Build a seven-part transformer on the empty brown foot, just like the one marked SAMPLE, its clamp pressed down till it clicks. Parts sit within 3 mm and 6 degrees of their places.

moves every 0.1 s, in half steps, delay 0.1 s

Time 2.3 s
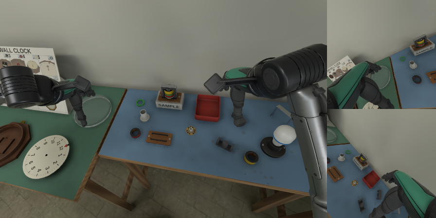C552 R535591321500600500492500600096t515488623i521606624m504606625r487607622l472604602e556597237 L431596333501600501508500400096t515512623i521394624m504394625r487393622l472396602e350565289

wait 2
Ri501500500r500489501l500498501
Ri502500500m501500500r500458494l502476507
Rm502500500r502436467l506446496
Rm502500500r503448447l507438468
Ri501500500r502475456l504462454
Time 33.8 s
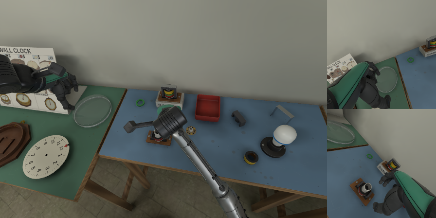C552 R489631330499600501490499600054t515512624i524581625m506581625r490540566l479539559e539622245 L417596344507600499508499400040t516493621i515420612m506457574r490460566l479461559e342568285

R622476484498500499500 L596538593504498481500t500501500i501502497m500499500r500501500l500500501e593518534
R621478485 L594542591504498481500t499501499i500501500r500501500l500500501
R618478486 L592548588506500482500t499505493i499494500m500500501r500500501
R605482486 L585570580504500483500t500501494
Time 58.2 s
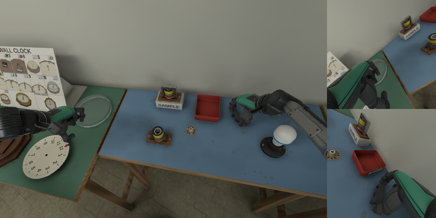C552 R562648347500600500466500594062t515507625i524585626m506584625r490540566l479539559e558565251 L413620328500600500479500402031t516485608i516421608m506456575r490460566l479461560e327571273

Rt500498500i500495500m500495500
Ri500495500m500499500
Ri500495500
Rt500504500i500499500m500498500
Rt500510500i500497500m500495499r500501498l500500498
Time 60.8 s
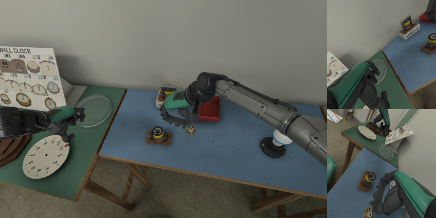C552 R496627334502600500407501537055t515508625i524578626m506578625r490543556l478542551e554552256 L413620328500600500479500402031t516485608i516421608m506456575r490460566l479461560e327571273

R427506485500482503500
R451514490499488502500e477484533
R469518492499492502500
R485516497
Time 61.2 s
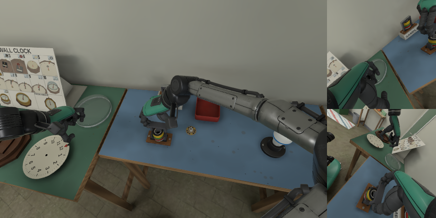C552 R480628330501600500403501524055t515508625i524578626m506578625r490543556l478542551e549548264 L413620328500600500479500402031t516485608i516421608m506456575r490460566l479461560e327571273

R496510499
hold
hold
R500500500
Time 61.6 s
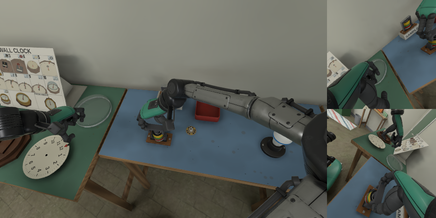C552 R479631330500600500402500522055t515508625i524578626m506578625r490543556l478542551e547548266 L413620328500600500479500402031t516485608i516421608m506456575r490460566l479461560e327571273

hold
hold
hold
R503500502500500503500
R505502506
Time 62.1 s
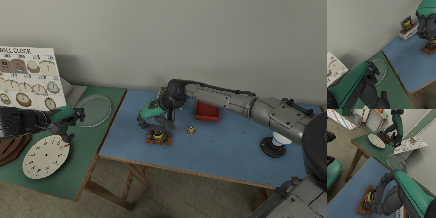C552 R479631330500600500402500522055t515508625i524578626m506578625r490543556l478542551e548548266 L413620328500600500479500402031t516485608i516421608m506456575r490460566l479461560e327571273

R504504505
R502504501
hold
R500500500
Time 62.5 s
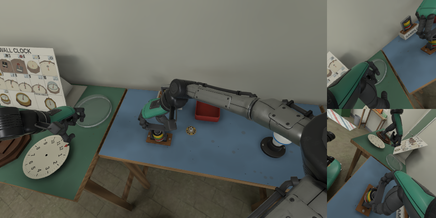C552 R479632331499600500402499522055t515508625i524578626m506578625r490543556l478542551e548549266 L413620328500600500479500402031t516485608i516421608m506456575r490460566l479461560e327571273

R500502500
hold
R500504500
hold
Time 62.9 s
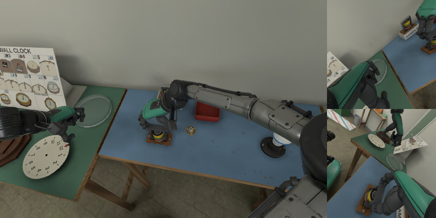C552 R480633331499600500403499522055t515508625i524578626m506578625r490543556l478542551e548549267 L413620328500600500479500402031t516485608i516421608m506456575r490460566l479461560e327571273

R498502499
hold
hold
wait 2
R501504498500498500500
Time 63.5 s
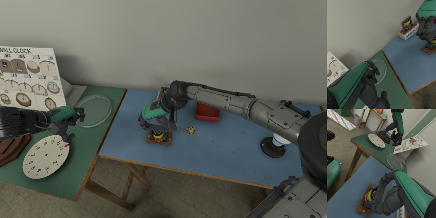C552 R479633331499600500403499522055t515508625i524578626m506578625r490543556l478542551e548549267 L413620328500600500479500402031t516485608i516421608m506456575r490460566l479461560e327571273

R501510498
R501516498
R500516500
R498514499
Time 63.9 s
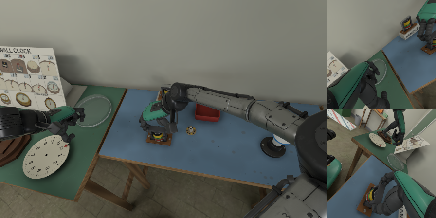C552 R480636331499600500402499521055t515508625i524578626m506578625r490543556l478542551e548550267 L413620328500600500479500402031t516485608i516421608m506456575r490460566l479461560e327571273

R498508499500500503500t500513499i500494499m500494499
R500504500t500504500i500498500m500498500
R501502498500500500500t500499500i500501500m500501500
Rt500499500i500501500m500501500
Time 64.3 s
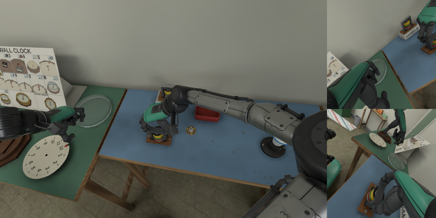C552 R479638331498600500402498522056t515508625i524579626m506579626r490543556l478542551e548552268 L413620328500600500479500402031t516485608i516421608m506456575r490460566l479461560e327571273

Rt500498500i500502500m500502500
Rt500498500i500502500m500502500
Rt500495500i500507500m500507500r500499501l500499501
R500500500t500495500i500509500m500509500r500499502l500499504
Rt500498500r500498506l500499503
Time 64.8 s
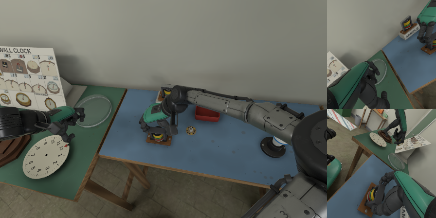C552 R479638331499600500402499521063t515504625i524582626m506583626r490543556l478541551e548551268 L413620328500600500479500402031t516485608i516421608m506456575r490460566l479461560e327571273

R500498500t500501500r500499504l501499505
R500490500t500502500r501497504l501499504
R503478500r500499505l500500503
R518464503500506500500l500500502
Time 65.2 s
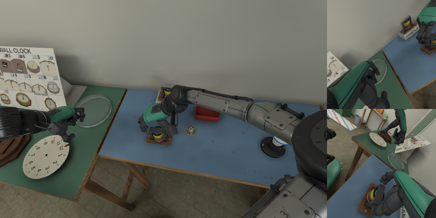C552 R479637331499600500402499521072t515503625i524589626m507590625r490541561l478540557e548551268 L413620328500600500479500402031t516485608i516421608m506456575r490460566l479461560e327571273

R541452507500512500500
R576450517500526500500
R608456525498536499500r500500501l501500501
R624462529498542499500e531522439
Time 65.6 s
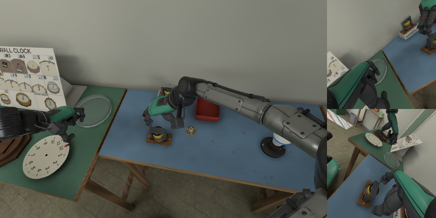C552 R488629333498600500405498530071t515503625i524590626m507590625r490540565l478540559e552551261 L412620328500600500479500402031t516485608i516421608m506456575r490460566l479461560e327571273

R626466530500542497500l501499501
R602472526500532497500
R570482515500520497500
R536490508
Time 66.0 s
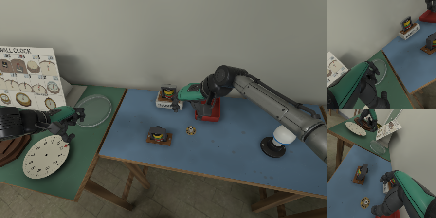C552 R511622339499600501416499555071t515503625i524590626m507590625r490540566l479539560e557557250 L413620328500600500479500402031t516485608i516421608m506456575r490460566l479461560e327571273

hold
hold
hold
B500497500
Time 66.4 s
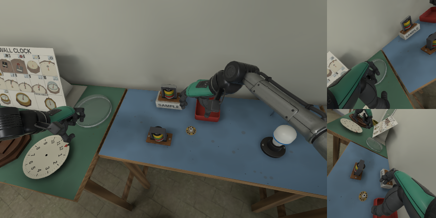C552 R516621340500600500418500558071t515503625i524590626m507590625r490540566l479539560e558558249 L413620328500600500479500402031t516485608i516421608m506456575r490460566l479461560e327571273

B499489500
B497477500
B495465500
B494457500
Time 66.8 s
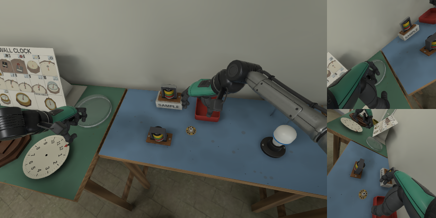C552 R519620340501600500418500558071t515503625i524590626m507590625r490540566l479539560e562557248 L416620328501600500479500402031t516485608i516421608m506456575r490460566l479461560e331571273

R508502499 B494454501
B494455501
B495461500
B496471500
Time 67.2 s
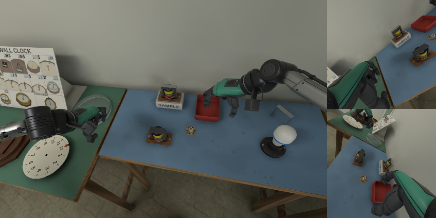C552 R536621339500600500418500557071t515503625i524590626m507590625r490540566l479539560e580558248 L433619327500600500479500402031t516485608i516421608m506456575r490460566l479461560e349571272

B498484500
hold
hold
hold
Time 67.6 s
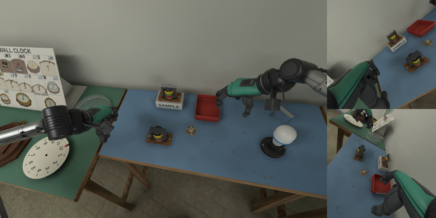C552 R547621338499600500418499557071t515503625i524590626m507590625r490540566l479539560e588558247 L444619327500600500479500402031t516485608i516421608m506456575r490460566l479461560e357571272

hold
hold
hold
hold
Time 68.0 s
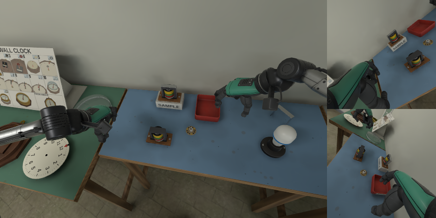C552 R546621338500600500418500557071t515503625i524590626m507590625r490540566l479539560e588558247 L443620327500600500479500402031t516485608i516421608m506456575r490460566l479461560e357571271

hold
hold
hold
hold
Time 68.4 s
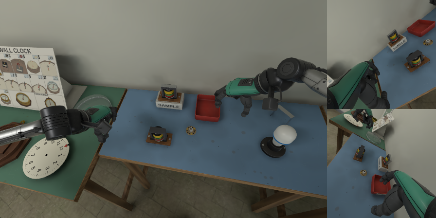C552 R546621338500600500418500557071t515503625i524590626m507590625r490540566l479539560e588558247 L443620327500600500479500402031t516485608i516421608m506456575r490460566l479461560e357571272

Rt500498500i498503500m499493498
Rt500493500i496509500m498473489
Rt500488499i493513499m499461470
Rt500487498i493512498m500464459
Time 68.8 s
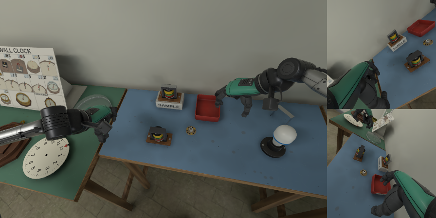C552 R546621338500600500418500557071t515502625i523591626m506586624r490540566l479539560e588558247 L443620327500600500479500402031t516485608i516421608m506456575r490460566l479461560e357571272

Rm502480465
hold
Rm500498493
Rm500500495
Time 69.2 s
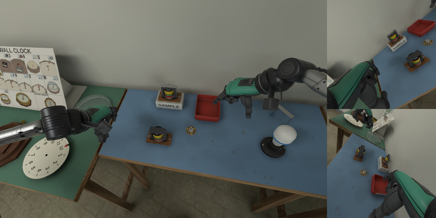C552 R546621338500600500418500557071t515488623i515605624m506544580r490540566l479539560e588558247 L443620327500600500479500402031t516485608i516421608m506456575r490460566l479461560e357571272

Rm500500496
hold
hold
R509500501500502500500t500510502i500491502 L491500506
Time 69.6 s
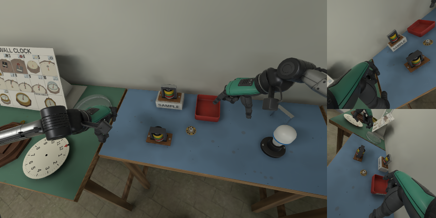C552 R546621338500600500418500557071t515488623i515605624m506544575r490540566l479539560e588558247 L443620327500600500479500402031t516485608i516421608m506456575r490460566l479461560e357571272

R520502502500504500500 L480500515
R541504505500508500500t500509501i500492501 L460498533
R561504507500512500500t500505500i500495500 L445498547
R584506510500520500500t500501500i500499500 L431498556
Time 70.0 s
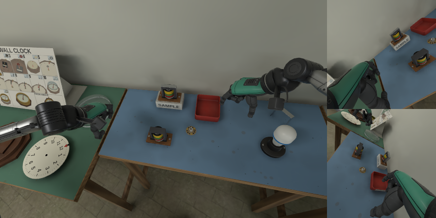C552 R550621339500600500420500560057t515497625i515596626m506543575r490540566l479539560e589559246 L439620330500600500479500402031t516485608i516421608m506456575r490460566l479461560e355571270

R602510511500528500500t500507501i500493501m500500498r500501499l500500499 L428500557
R617512514500534500500t500502500i500498500m500500499r500501500l500501500 L443500546
R623512516500536500500t500508501i500492501m500500498r500501498l500500499 L466500527
R620514514500534500500t500512500i500489500m500500497r500500497l500500497 L486498510
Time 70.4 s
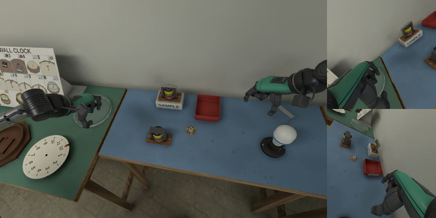C552 R573624342500600501434499575049t515503625i515591626m506543573r490540566l479539559e590567243 L425620341500600500479500402031t516485608i516421608m506456575r490460566l479461560e351572265

R613516514498532499500t500497499i500503499m500500501r500500501l500499500
R594516513498526499500r500500502l500500501
R574516513501518498500t500491499r500500502 L500500500
R547522509501510498500
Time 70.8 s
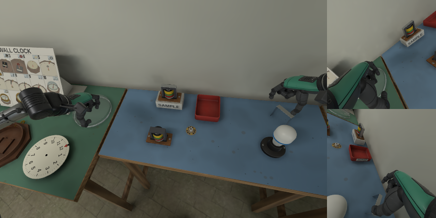C552 R595627344499600499451500587050t515502624i515591625m506543574r490540566l478539559e590564245 L423619342500600500479500402031t516485608i516421608m506456575r490460566l479461560e351572265

R525524506501506498500
R510520503
R503512500
hold
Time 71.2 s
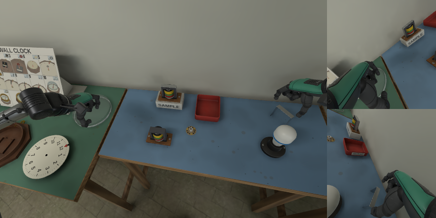C552 R600631345500600500454500589053t515500624i515593625m506543574r490540566l478539559e589562248 L423619342500600500479500402031t516485608i516421608m506456575r490460566l479461560e351572265

hold
hold
R500500500
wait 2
R503510500t500502500i500498500
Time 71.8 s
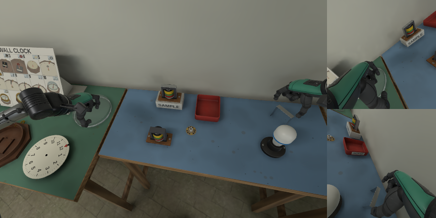C552 R600632345500600500454500589053t515500624i515593625m506543574r490540566l478539559e589562248 L424619342500600500479500402031t516485608i516421608m506456575r490460566l479461560e351572265

R504520498t500507501i500493501m500500499r500500499l501500499
R504532498t500502500i500498500m501500500r500499500l501500500
R503534500t500503500i500497500m500500501
R503526500t500503500i500496500m500500501r500500501l500500501
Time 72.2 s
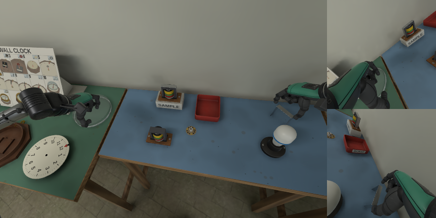C552 R601637345500600500454500589047t515504625i515589626m506543574r490540566l479539559e588563249 L424619342500600500479500402031t516485608i516421608m506456575r490460566l479461560e351572265

R500514500t500505500
R499504502t500505500i500495500
Rt500504500i500496500
R500500500t500501500i500499500
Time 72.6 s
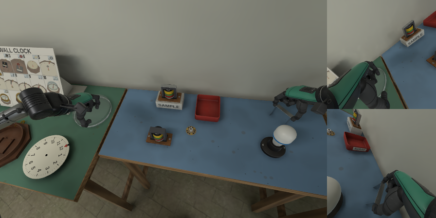C552 R601640345500600500455500589042t515507624i515585626m506543575r490540567l479539560e588563251 L424619342500600500479500402031t516485608i516421608m506456575r490460566l479461560e351572265

Rt500507500i500493500m500500498r500500498l500500499
Rt501513499i501488499m500500497r500500497l501500497
Rt501515499i501486499m500500497
Rt501516499i501485499m500500497r500500497l501501497
Ri501485499m500500497r500500497l501500497
Rm500500497r500500497
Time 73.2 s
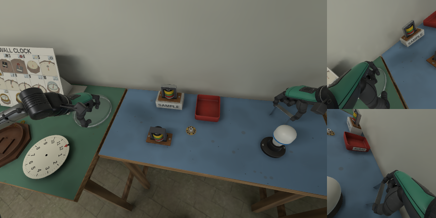C552 R601640345500600500455500589039t515509624i515583625m506544571r490540563l479539557e588563251 L424619342500600500479500402031t516485608i516421608m506456575r490460566l479461560e351572265

Rm500500497r500500497l500500498
R500498500
R501490498m500500497r500501497l500500498
R497478498
R476468495500496500500m500500497r500501498l500501498
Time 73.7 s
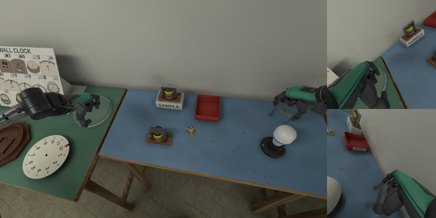C552 R601639345500600500455500589040t515509624i515583626m506544567r490540559l479540554e588563251 L424619342500600500479500402031t516485608i516421608m506456575r490460566l479461560e351572265

R451462493500492500500
R420466488500486500500m500501498r499501499
R396472485500482500500
R377478484498476499500m500501499r500501499l500501499
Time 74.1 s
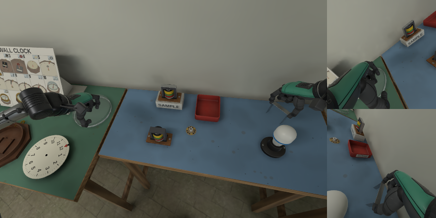C552 R592632344500600500450500587040t515509624i515583626m506544564r490541557l479541552e590566244 L424619342500600500479500402031t516485608i516421608m506456575r490460566l479461560e351572265

R371478485498474499500
R370478484500470500500
R370480484499470502500r499501499
R370480484499468502500
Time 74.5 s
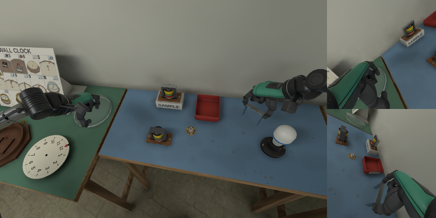C552 R566628341501600501435500576040t515509624i515583626m506545563r490542556l478541551e591571241 L424619342500600500479500402031t516485608i516421608m506456575r490460566l479461560e351572265

R370480484499468502500
R367480484499466502500
R367480484499466502500
R366480486502468501500
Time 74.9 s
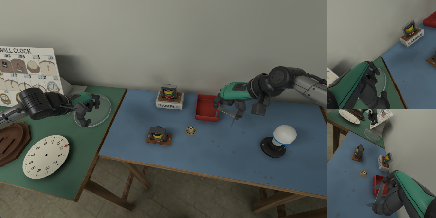C552 R539624337501600500420501559040t515509624i515583626m506545563r489543556l478542551e587556249 L424619342500600500479500402031t516485608i516421608m506456575r490460566l479461560e351572265

R367482487502468501500
R367482487500470503500
R367482487500472503500
R373484486500474503500e442460562
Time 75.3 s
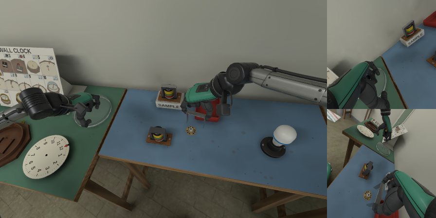C552 R516620335501600500409501542040t515509624i515583626m506545563r489543556l478542551e579545261 L424619342500600500479500402031t516485608i516421608m506456575r490460566l479461560e351572265

R384486487499478502500
R404492491500484503500
R423500492500488503500e467504540
R446510496500492503500e478512531
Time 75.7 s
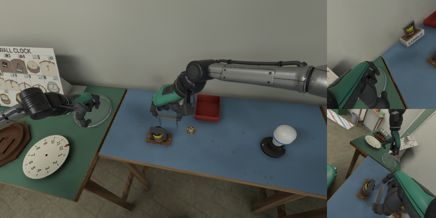C552 R489617331501600500403501525040t515509624i515583626m506545563r489543556l478542551e568538272 L423619342500600500479500402031t516485608i516421608m506456575r490460566l479461560e351572265

R468516497e485510521
R486516500502498501500
R494510498
hold
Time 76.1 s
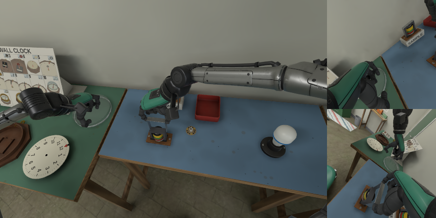C552 R481620331500600500402500521040t515509624i515583626m506545563r489543556l478542551e564540277 L424619342500600500479500402031t516485608i516421608m506456575r490460566l479461560e351572265

R500500500
hold
hold
hold
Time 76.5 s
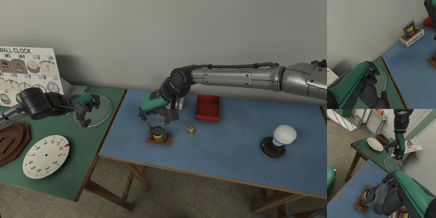C552 R481620331500600500402500521040t515509624i515583626m506545563r489543556l478542551e564540277 L423619342500600500479500402031t516485608i516421608m506456575r490460566l479461560e351572265

R497502500499500502500
R493502503499500504500
R493502503
R499502502
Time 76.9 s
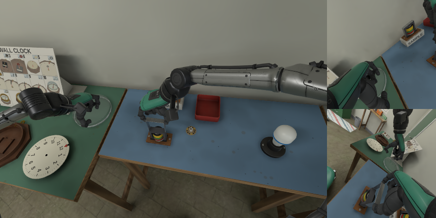C552 R480621331498600500402498521040t515509624i515583626m506545563r489543556l478542551e564541277 L423619342500600500479500402031t516485608i516421608m506456575r490460566l479461560e351572265

R500502500
R500502500
R500502500
R500504500
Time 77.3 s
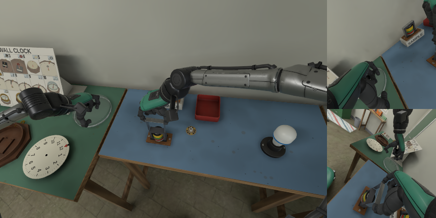C552 R480621331498600500402498521040t515509624i515583626m506545563r489543556l478542551e564541278 L423619342500600500479500402031t516485608i516421608m506456575r490460566l479461560e351572265

R500504500
R500504500
hold
hold
